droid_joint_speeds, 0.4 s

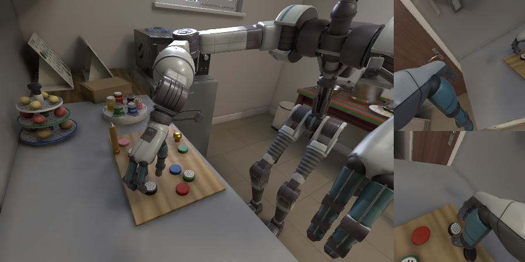R joints 104 36 -92 89 56 -52 44, 853 -67 879, 0 0 -100, 94 35 0, 53, tips 21 22 154, 30 95 155, 6 95 154. L joints 82 60 -42 115 56 -86 42, 721 318 1079, 0 0 -100, -100 0 0, 119, tips 22 14 152, 30 -130 154, 6 -130 154. Torso joints 455. Base. Camera 1030 312 1311, -56 -63 -53, -78 61 10

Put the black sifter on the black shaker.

[-0.01, -0.01, 0.00, -0.02, 0.00, 0.01, -0.01, 0.56, 0.000, 0.000, 0.000, 0.000, 0.000, 0.000, 0.000, 0.000, 0.000, 0.00, 0.00, 0.00, 0.00, 0.00, 0.00, 0.00, 0.00, 0.000, 0.000, 0.000, 0.000, 0.000, 0.000, 0.000, 0.000, 0.000, 0.000, 0.000, 0.000, 0.000]
